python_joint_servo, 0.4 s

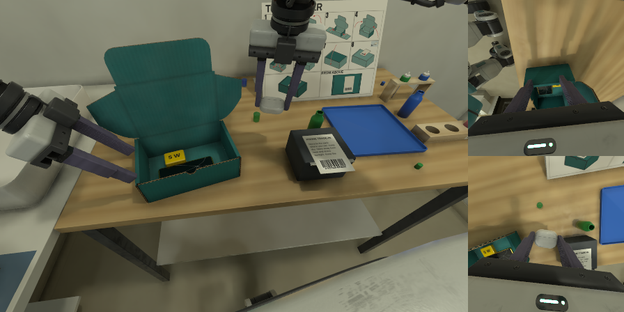R joints 118 43 -105 93 -76 90 -104, 509 -234 133, 12 -3 -99, -46 -89 -3, 59. L joints 94 52 -87 104 -69 70 -35, 462 117 82, 3 -50 -86, 100 8 -1, 70. Torso joints 235. Base. Head -17 49. Camera 144 -23 402, 63 -19 -75, -29 -96 0
right.servo_j([2.051, 0.744, -1.833, 1.626, -1.331, 1.569, -1.824])
right.gripper.move(0.059)
left.servo_j([1.642, 0.904, -1.519, 1.817, -1.200, 1.226, -0.608])
left.gripper.move(0.070)
torso.move(0.235)
base.move(0.000, 0.000, 0.000)
head.move(-0.299, 0.851)

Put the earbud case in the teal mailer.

right.servo_j([1.988, 0.583, -1.755, 1.604, -1.326, 1.545, -2.157])
right.gripper.move(0.049)
left.servo_j([1.640, 0.902, -1.527, 1.825, -1.218, 1.222, -0.604])
